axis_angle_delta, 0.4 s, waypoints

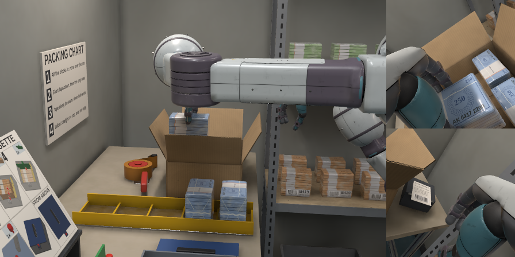R 439 -552 206, 20 -12 -97, 85 -47 24, 40, tips 21 28 153, 30 88 155, 6 88 154. L 718 -209 281, -1 1 -100, -26 96 1, 72, tips 21 -11 154, 30 -103 155, 6 -104 154. Base. Camera 107 1297 660, 36 -90 -25, -93 -37 1

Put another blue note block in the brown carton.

right position: -0.1 0.0 0.0; gripper: 4.0; thumb: 0.0 0.0 0.0; index: 0.0 -0.1 0.0
left position: -0.1 0.0 -2.0; rotation: -0.45 -0.83 0.34 0.2; gripper: 5.7; thumb: 0.1 -2.6 -0.3; index: 0.0 1.8 -0.2; middle: 0.0 1.0 -0.2
